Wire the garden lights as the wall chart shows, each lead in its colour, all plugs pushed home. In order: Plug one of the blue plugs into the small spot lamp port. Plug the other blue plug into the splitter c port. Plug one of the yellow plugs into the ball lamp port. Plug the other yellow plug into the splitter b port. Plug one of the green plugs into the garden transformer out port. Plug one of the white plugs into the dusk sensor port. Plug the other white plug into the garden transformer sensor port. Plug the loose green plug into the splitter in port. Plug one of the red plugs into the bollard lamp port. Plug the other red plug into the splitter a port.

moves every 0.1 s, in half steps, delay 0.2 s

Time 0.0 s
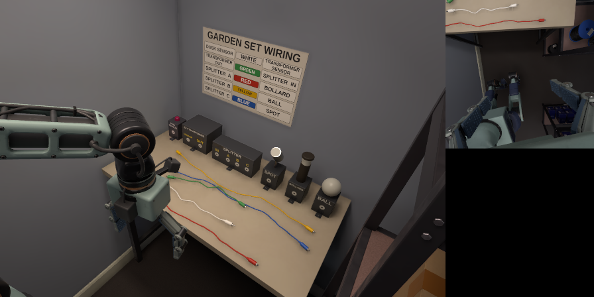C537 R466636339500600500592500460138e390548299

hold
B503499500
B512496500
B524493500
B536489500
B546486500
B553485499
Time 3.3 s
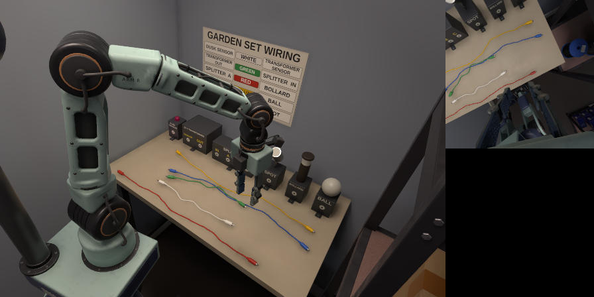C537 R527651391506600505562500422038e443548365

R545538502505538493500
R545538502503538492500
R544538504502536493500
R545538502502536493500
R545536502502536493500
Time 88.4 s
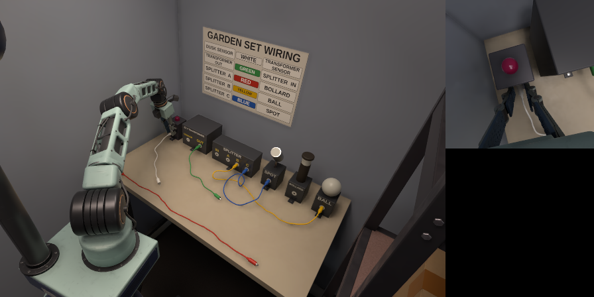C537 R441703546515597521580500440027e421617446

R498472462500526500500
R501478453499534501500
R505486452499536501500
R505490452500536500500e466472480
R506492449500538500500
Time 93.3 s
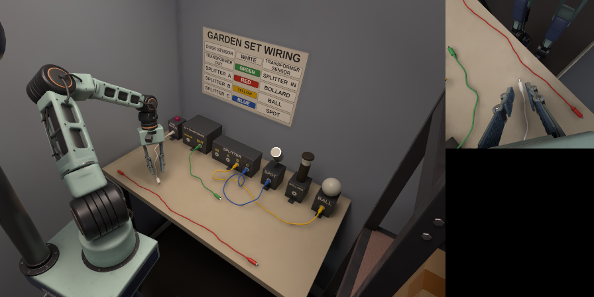C537 R440699467511597477409500459032e389587421

R499534501500502500500
R499546501
R501548501
R500538500
R500528500
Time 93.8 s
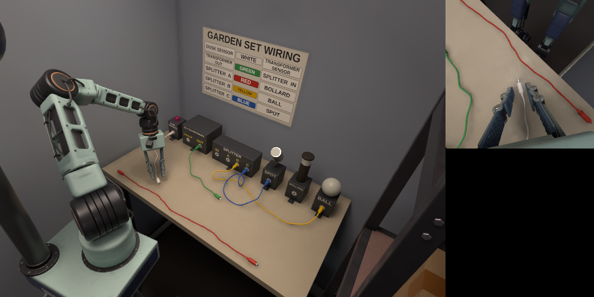C537 R440707467511597476409500459032e389592423

R499516501
R500508500
R500502500
hold
hold
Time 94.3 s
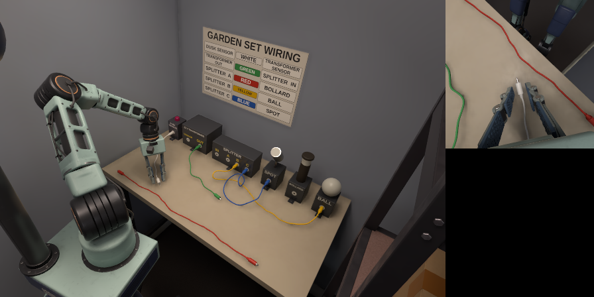C537 R440712467511597476409500459032e389595426

R500500500500500500468
hold
hold
hold
hold
hold
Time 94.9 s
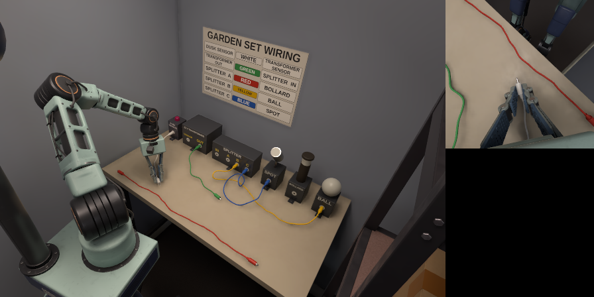C537 R440712467511597476409500459013e389595426

hold
hold
R500492500
R500482500500498500500
R501472501500492500500
R501466504500484500500
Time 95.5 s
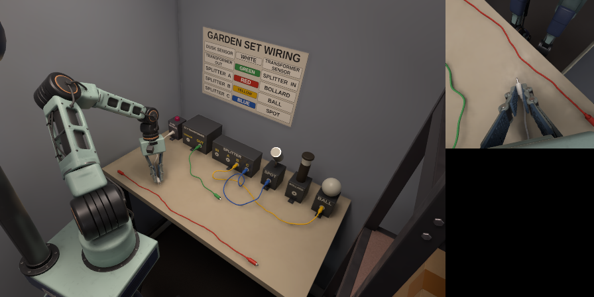C537 R440711467511597476409500459013e389595426

R502464509500476500500
R503466516500470500500
R506472522500466500500
R508478527500462500500
R508484530499462499500
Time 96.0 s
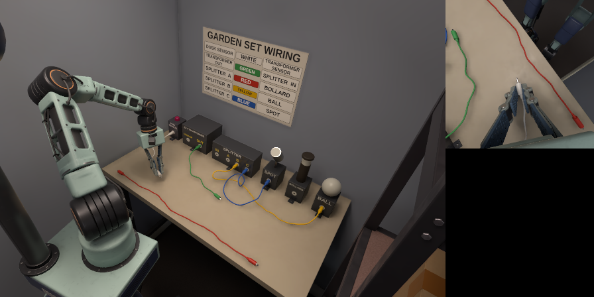C537 R441702470515597480419500441013e389589422

R508486536500462500500e503500503
R508490536500464500500
R511494536500464500500
R509498537500462500500
R508498536503464500500
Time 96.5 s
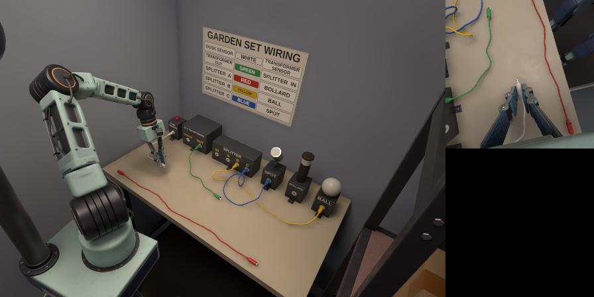C537 R443698479522597485445500417013e391588422

R508498536503464500500
R509500537500462500500
R509500537500462500500
R509500537500462500500
R508500536501462499500
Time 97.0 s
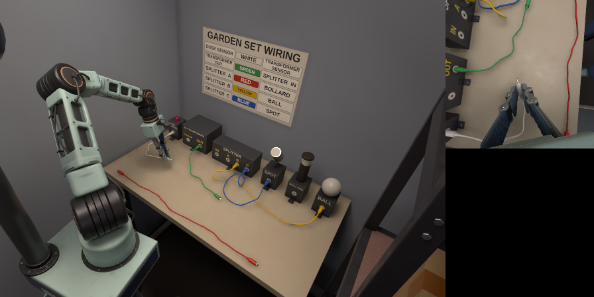C537 R446698489525597494477500403013e394587424

R508502536503464500500
R508500536501464501500
R508498536500464500500
R509500537500464500500
R509502537500462500500
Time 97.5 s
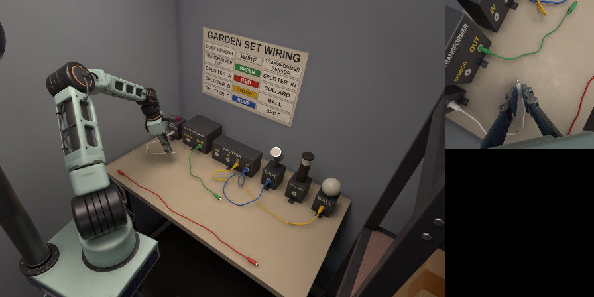C537 R448698499525597504513500401013e400587426

R511502536500462500500
R509502535501464501500
R511502536501464501500
R511504536500462500500
R511506536501464499500
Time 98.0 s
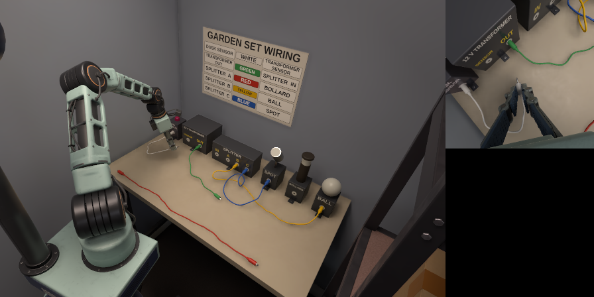C537 R450699509522597512547500412013e407587429

R512506535503464500500
R512508532500466500500
R515508532500470500500
R514512530500476500500
R517514528501482501500
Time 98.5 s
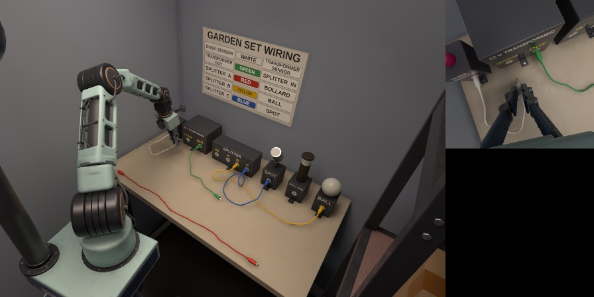C537 R454701519517597519574500432013e417588433

R513512521
R509508513
hold
R501500501
hold
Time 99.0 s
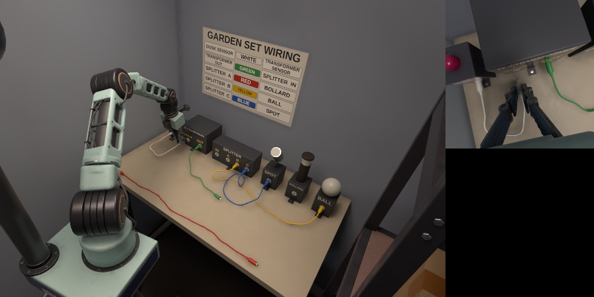C537 R457704525515597521580501440013e423592437

R500500500
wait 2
R507500502499498499500
R511502503
R512502505
R510500508
R508498509
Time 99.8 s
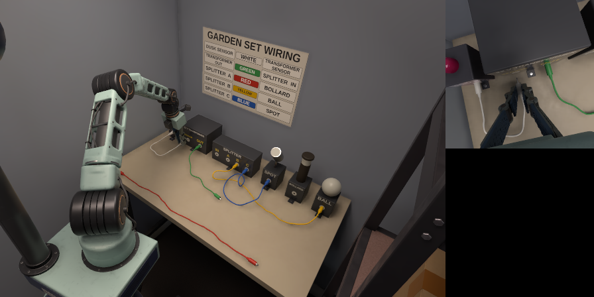C537 R459704525515597521581500441013e424593437

R507500507
R507500507
R505500509
R508500509501500499500
R511498512
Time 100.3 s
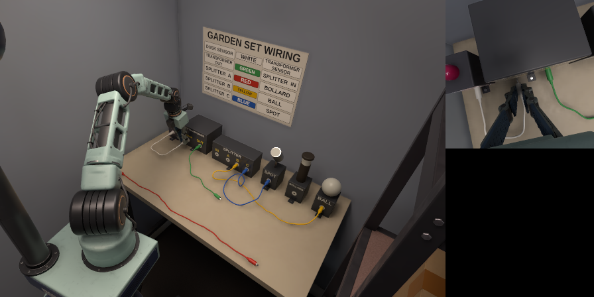C537 R461704527515597521581500441013e426595439

R513494515504500499500
R513494515
R509494510
hold
R510494508504500496500
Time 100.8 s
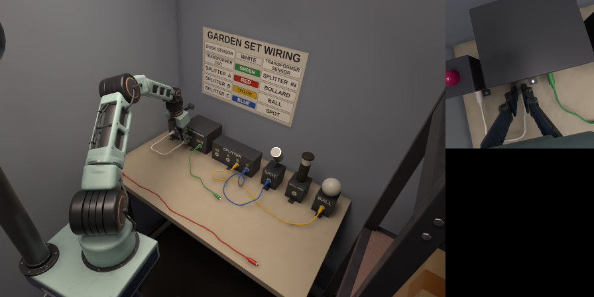C537 R462704529514597521581501441013e427597440

hold
hold
hold
R509494510
R512494513
R515496516
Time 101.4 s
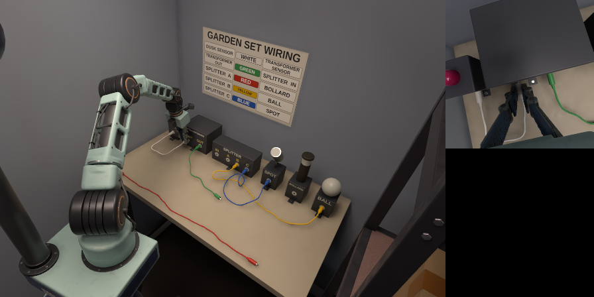C537 R462704529515597521581500441013e427597440

R516496518
R516496518
hold
hold
R505498506501500499500
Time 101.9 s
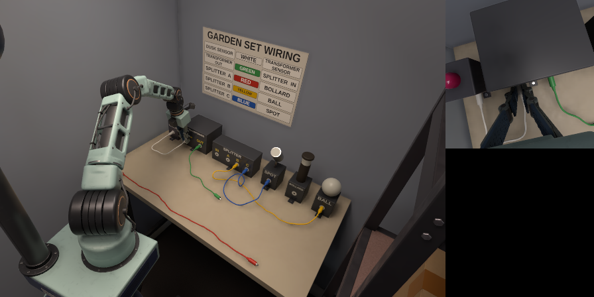C537 R463704530515597521581500441013e428599440

R500500500500500500500
R499500499
hold
hold
hold
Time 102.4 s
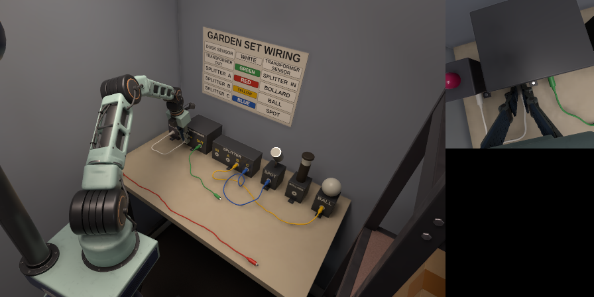C537 R463704530515597521581500441013e428598440

hold
R499500499
hold
hold
R497502497499500501514
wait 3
R501498501
hold
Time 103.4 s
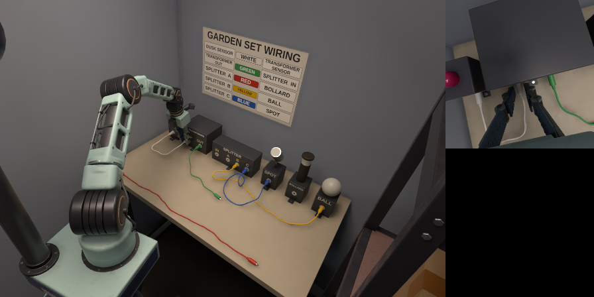C537 R462705530515597521581500441027e428598440

hold
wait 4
R501500501
hold
hold
hold
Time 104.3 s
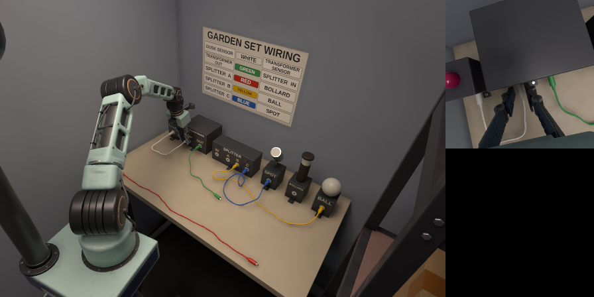C537 R462704530515597521581500441027e428598440

R497492497500502500500
R498482491500504500505
R500470476500510500500e481472485
R506466462500518500500
R515472451500526500500
R524484443500534500500
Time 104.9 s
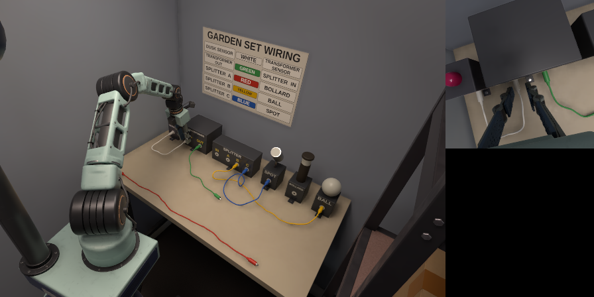C537 R462700527516597520578500437032e426595439

R529492442500538500500
R529498442497536500500
R531500442497536500500
R530502444500538500500
R531502445500538500500
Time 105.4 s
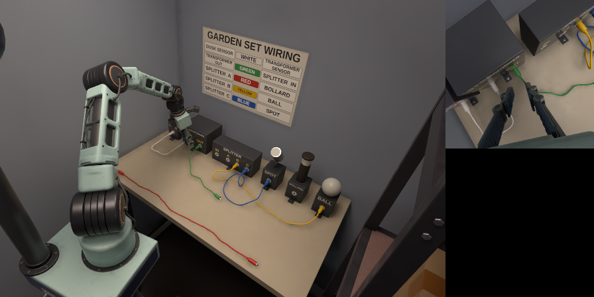C537 R470696511521597514553500415032e421586433

R533504444499536499500
R533504441499536499500
R531502442500538500500
R531502442499538501500
R531502442497536500500
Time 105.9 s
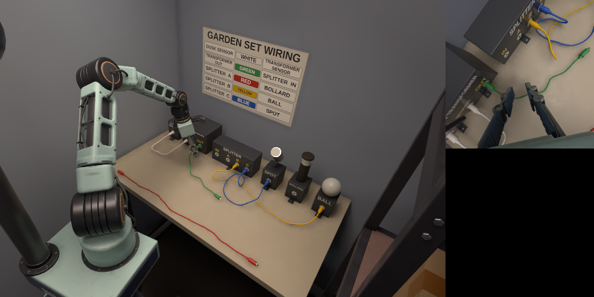C537 R478697496525597506521501402032e419583430

R533502444499536499500
R531502445500536500500
R531502442499538501500
R531502442497538500500e498506504
R531504442499538499500e498506504
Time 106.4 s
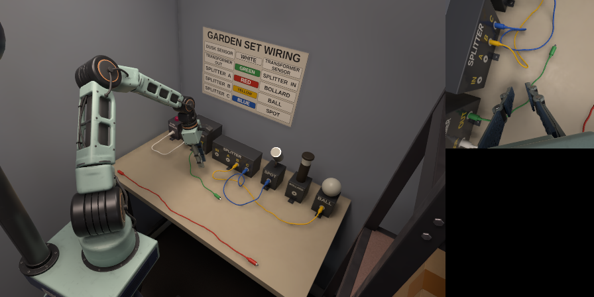C537 R487698480525597497486501401032e419582429

R530504444500536500500e504504504
R531502445500536500500e508502503
R533502444500536500500e512504505
R531502442500536500500e514504504
R531502442499536499500e515504505
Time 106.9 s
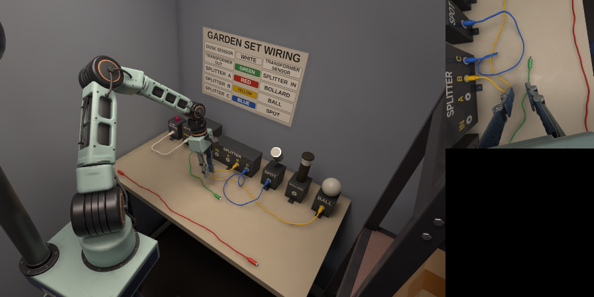C537 R496698464522597488452500412032e420582429

R528502448497530500500e518504505
R524502455499524501500e517502504
R519502467500516500500
R512500481
R505500493499502499500
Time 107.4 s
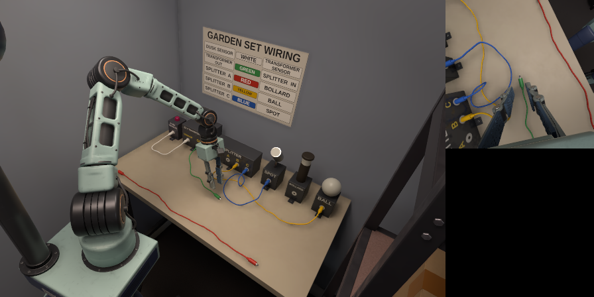C537 R504699450518597482429500430032e425583430

hold
R500500500500500500500
hold
hold
hold
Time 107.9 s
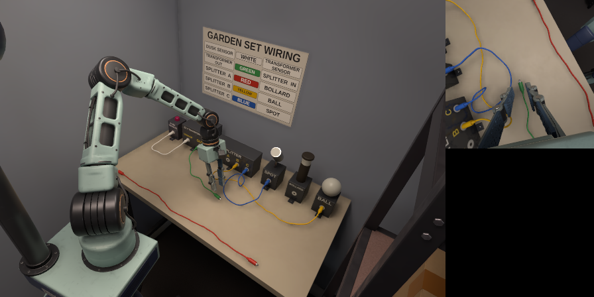C537 R505699448518597481428500431032e425583430

R500508500
R499518499
R499534499500498500500
R497546500
R499548501500498500500
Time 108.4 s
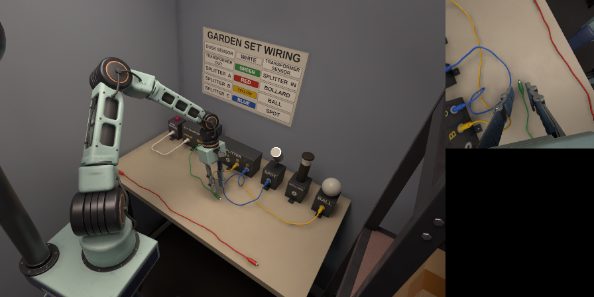C537 R504702448518597481428500431032e426584431

R500540500
R500526500
R499516501
R499506501
R500502500
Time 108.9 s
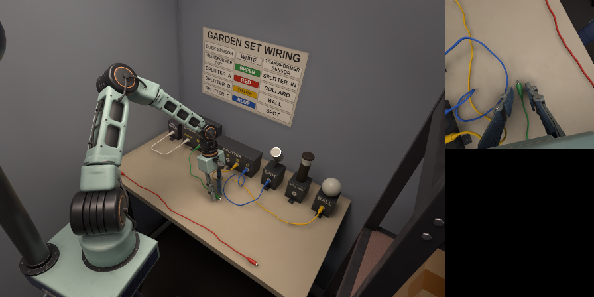C537 R504712448518597481429500430032e428589435

hold
hold
R500500500500500500490
R500500500500500500490
R500500500500500500470
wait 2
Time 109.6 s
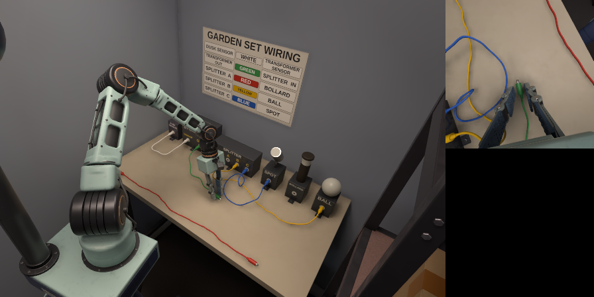C537 R504712448518597482429500430022e428589435

hold
hold
hold
hold
hold
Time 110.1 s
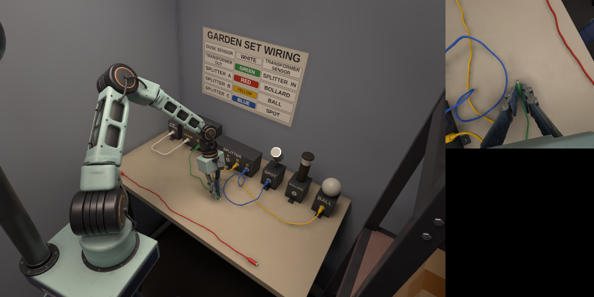C537 R504712448518597482429500430013e428589435

R500492500
R500482500500496500500
R499470501500488500500
R498464504500482500500
R497462511500474500500
R495466518499466501500
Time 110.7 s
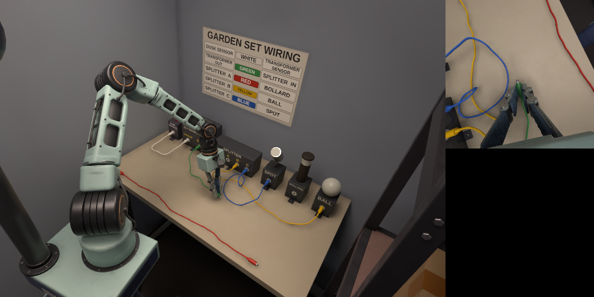C537 R504709448519597483432500427013e427586433

R491472526500462500500
R490478533500464500500
R488484535500464500500
R490488536500462500500
R487492539500462500500
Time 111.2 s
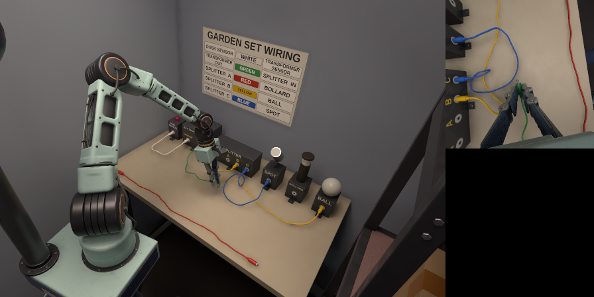C537 R502700454523597489457500410013e426579427

R487496539500464500500
R488498540501464499500
R488500538500462500500
R487500539501462501500
R487500539501462501500
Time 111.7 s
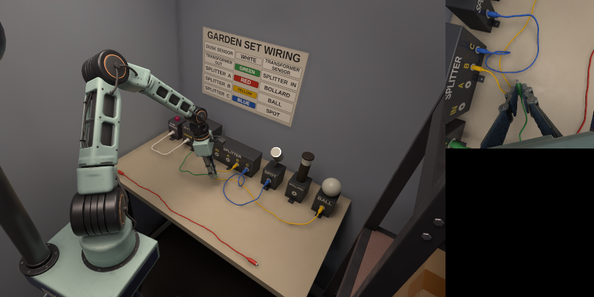C537 R499698465526597498491500400013e426576424

R487500539500464500500
R487502539500464500500
R488502540500462500500
R491500541503462500500
R489502539501464501500
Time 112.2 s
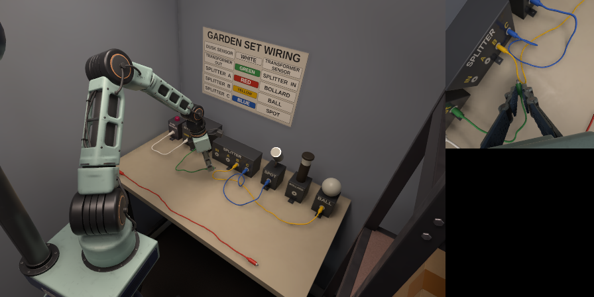C537 R495699475525597506527500404013e430574423

R491504541500464500500
R494506541500462500500
R497506538501462501500
R499508538501464501500
R504510540501466499500
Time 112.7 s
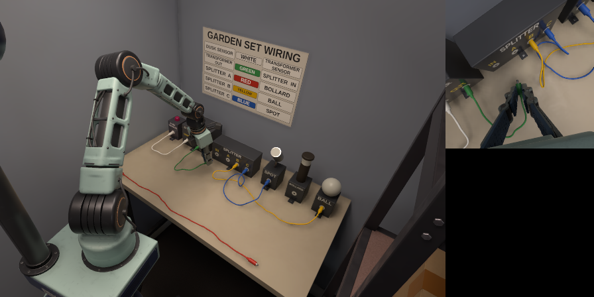C537 R492699487521597515559500419013e436575423

R508512536500472500500
R512514532501480501500
R513514523501488501500
R509508513
R504502507
